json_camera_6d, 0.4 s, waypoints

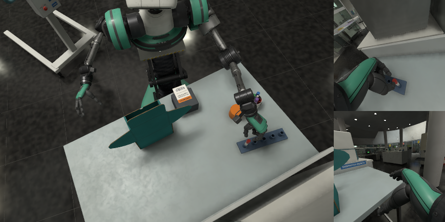R -406 -13 1164, 48 85 22, -61 50 -62, 96, tips 15 -12 123, 21 106 124, 4 106 125, -13 107 122, -28 104 102. L 379 118 976, -4 61 79, -84 -46 30, 10, tips 15 -29 124, 15 -65 126, 6 -43 74, -10 -40 66, -21 -39 59. Base. Camera 1099, -9 -44 -89
{"right": {"position": [-0.406, -0.013, 1.164], "rotation": [0.633, -0.167, -0.756, -0.605, 0.502, -0.617], "gripper": 0.096, "thumb": [0.015, -0.012, 0.123], "index": [0.021, 0.106, 0.124], "middle": [0.004, 0.106, 0.125], "ring": [-0.013, 0.107, 0.122], "little": [-0.028, 0.104, 0.102]}, "left": {"position": [0.379, 0.118, 0.976], "rotation": [-0.546, 0.652, -0.526, -0.837, -0.456, 0.302], "gripper": 0.010, "thumb": [0.015, -0.029, 0.124], "index": [0.015, -0.065, 0.126], "middle": [0.006, -0.043, 0.074], "ring": [-0.010, -0.040, 0.066], "little": [-0.021, -0.039, 0.059]}, "base": [0.000, 0.000, 0.000]}

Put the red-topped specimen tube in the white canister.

{"right": {"position": [-0.406, -0.013, 1.164], "rotation": [0.633, -0.167, -0.756, -0.605, 0.502, -0.618], "gripper": 0.096, "thumb": [0.015, -0.012, 0.123], "index": [0.021, 0.106, 0.124], "middle": [0.004, 0.106, 0.125], "ring": [-0.013, 0.107, 0.122], "little": [-0.028, 0.104, 0.102]}, "left": {"position": [0.386, 0.127, 0.993], "rotation": [-0.575, 0.632, -0.519, -0.816, -0.484, 0.314], "gripper": 0.016, "thumb": [0.015, -0.025, 0.124], "index": [0.015, -0.070, 0.126], "middle": [0.006, -0.043, 0.073], "ring": [-0.010, -0.041, 0.066], "little": [-0.021, -0.039, 0.059]}, "base": [0.000, 0.000, 0.000]}
